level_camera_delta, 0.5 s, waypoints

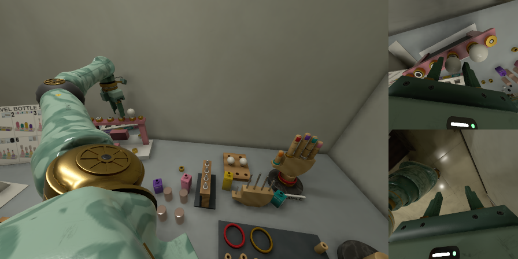R 416 420 -274, -1 100 0, 89 0 -46, 54. L -381 322 630, 2 100 0, 83 -2 -56, 46. Base. Head 58 34. Camera 564, 0 56 83, 100 0 0

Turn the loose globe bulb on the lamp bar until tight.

R500500500 L500501500497366499500 E499500
